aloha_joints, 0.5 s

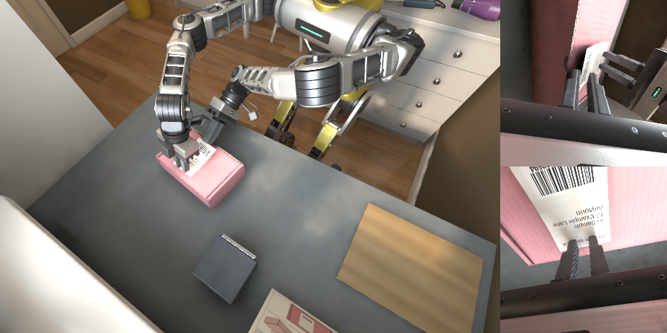R joints 90 10 -89 57 -98 82 43, 601 -54 847, 21 2 -98, -8 100 0, 17. L joints 105 -6 -118 100 -135 85 33, 489 -63 855, 85 7 -53, 53 4 85, 12. Torso joints 290. Base. Camera 695 360 1459, -32 -38 -87, -70 71 -5
[1.825, -0.110, -2.053, 1.748, -2.352, 1.483, 0.578, 0.11, 1.579, 0.172, -1.559, 0.992, -1.716, 1.431, 0.750, 0.15, 0.290, 0.000, 0.000, 0.000]

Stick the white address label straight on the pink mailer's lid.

[1.917, 0.044, -2.038, 2.028, -2.341, 1.562, 0.645, 0.27, 1.576, 0.177, -1.562, 1.002, -1.717, 1.429, 0.755, 0.15, 0.289, 0.000, 0.000, 0.000]
